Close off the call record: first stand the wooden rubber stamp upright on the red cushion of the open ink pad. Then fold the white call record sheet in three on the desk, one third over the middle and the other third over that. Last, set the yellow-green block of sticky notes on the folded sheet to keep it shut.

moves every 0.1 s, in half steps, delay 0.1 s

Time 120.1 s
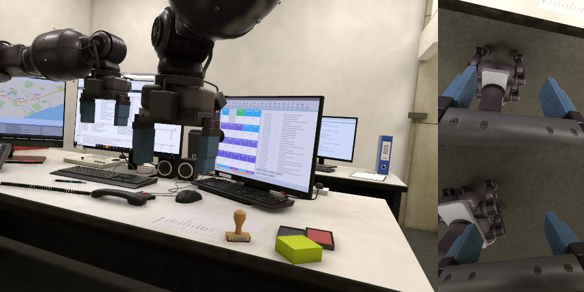C505 R486521362500600501592500461094e517440289 L430511442500600500592500461094e346476462

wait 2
R502502502
R505502503500502500500
R507504505500506502500
R510504508502508502500e501514494
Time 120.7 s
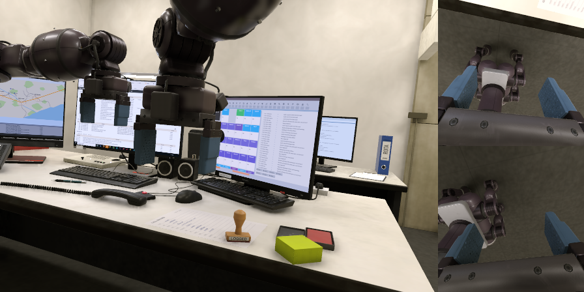C505 R486521363500600501591500460094e517439289 L430511442500600500592500461094e346476462

R514506510502510502500e501520494
R516508511502510502500e502518498
R519510515500512502500e504520501
R519512517503514504500e503520504
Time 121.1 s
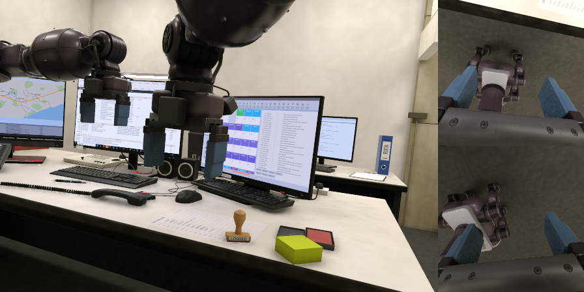C505 R489523365499600502588502453094e517442289 L430511442500600500592500461094e346476462

R522514518503516504500
R524516520503516504500
R525518524501518504500e508528509
R525520526501518506500e508528509
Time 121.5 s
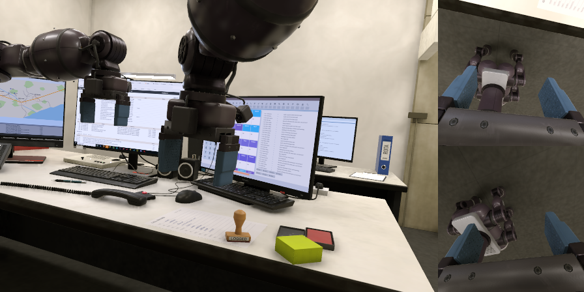C505 R494526369497600504583505444094e518447289 L430511442500600500592500461094e346476462

R525520528501518506500e508526513
R524522530503518508500e505534513
R523524534501520508500e507532517
R521526537501520508500e508532523
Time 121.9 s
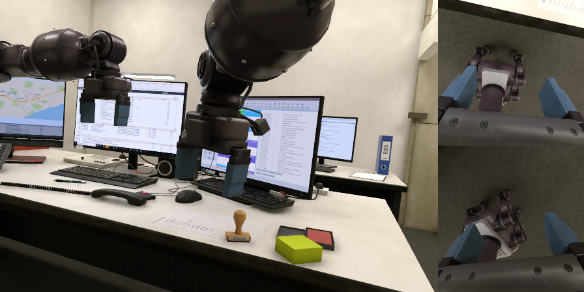C505 R499530374492600506574510434094e520454292 L430511442500600500592500461094e346476462

R521526539501518506500e509530527
R519528539499518506500e508538535
R518530543499518506500e509536537
R517528550499518506500e510528541
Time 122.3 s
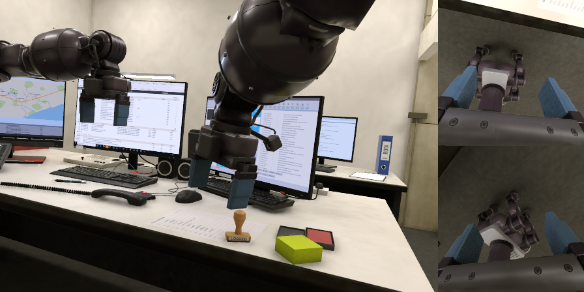C505 R503536382488599506564513424094e521461297 L430511442500600500592500461094e346476462

R511528549499516506500e509528547
R511526551497514507500e508528553
R510526555497514507500e508524553
R508524555497512505500e507520558
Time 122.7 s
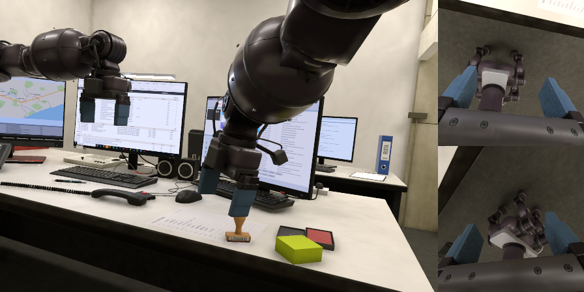C505 R506541393484598507554514417094e523467307 L430511442500600500592500461094e346476462

R506520556496512503500e505516562
R506516556496512501500e504512564
R507516558496510501500e503506562
R509512557496508499500e502502565
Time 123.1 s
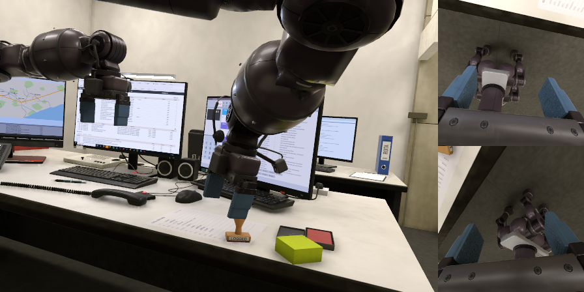C505 R507546404482598505547513413094e524471319 L430511442500600500592500461094e346476462

R507508558495508497500e500498565
R508504553495508497500e499494563
R508502553497508496500e497490562
R510500553497508494500e497488560
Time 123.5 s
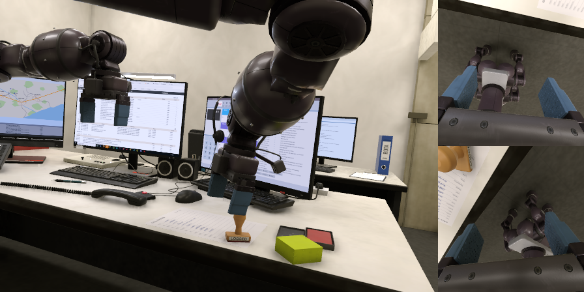C505 R509547416484599503542509410094e524470332 L430511442500600500592500461094e346476462

R509496551497506492500e494484558
R511494547497506492500e494484556
R512490545497506492500e493480550
R512488541497506492500e493480548
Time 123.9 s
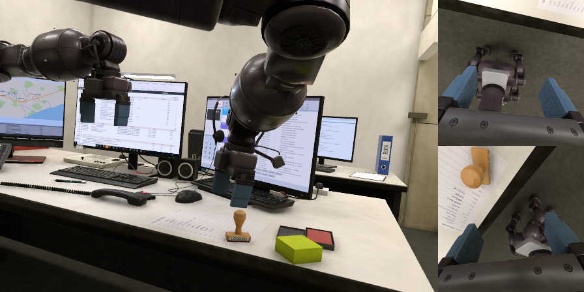C505 R511546426489599501538506408094e523468344 L430511442500600500592500461094e346476462

R511486539499504492500e492480542
R513486536501504492500e492480536
R512486532499504492500e492480534
R511486528499504492500e492482532
